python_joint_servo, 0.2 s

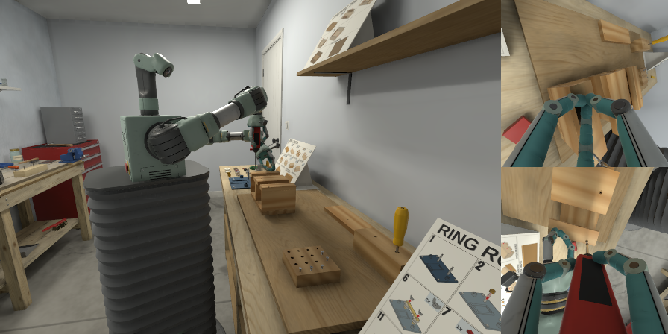R joints 112 -9 -98 53 -103 112 59, 536 104 296, 3 3 -100, -82 57 0, 35, tips 0 -21 145, 28 6 144, -23 14 146. L joints 80 31 -79 68 -83 77 -81, 617 76 161, 4 -72 -69, 3 -69 72, 0, tips 0 10 147, 5 -1 145, -8 -1 146. Torso joints 405. Base. Camera -116 -954 462, 49 84 -22, 86 -50 -1
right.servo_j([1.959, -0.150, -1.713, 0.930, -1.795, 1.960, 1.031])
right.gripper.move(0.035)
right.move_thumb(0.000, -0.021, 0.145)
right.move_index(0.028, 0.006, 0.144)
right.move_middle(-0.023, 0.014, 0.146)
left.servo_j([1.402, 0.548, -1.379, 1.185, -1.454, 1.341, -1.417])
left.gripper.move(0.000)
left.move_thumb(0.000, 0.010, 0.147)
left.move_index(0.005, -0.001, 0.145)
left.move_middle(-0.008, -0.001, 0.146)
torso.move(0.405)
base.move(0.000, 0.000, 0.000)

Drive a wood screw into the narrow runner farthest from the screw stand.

right.servo_j([1.928, -0.156, -1.728, 0.937, -1.804, 1.946, 1.048])
right.gripper.move(0.020)
right.move_thumb(0.000, 0.017, 0.116)
right.move_index(-0.020, -0.011, 0.106)
right.move_middle(0.024, -0.015, 0.099)
left.servo_j([1.400, 0.542, -1.382, 1.171, -1.454, 1.345, -1.425])
left.move_thumb(0.000, 0.006, 0.145)
left.move_index(0.003, -0.002, 0.144)
left.move_middle(-0.003, -0.001, 0.144)
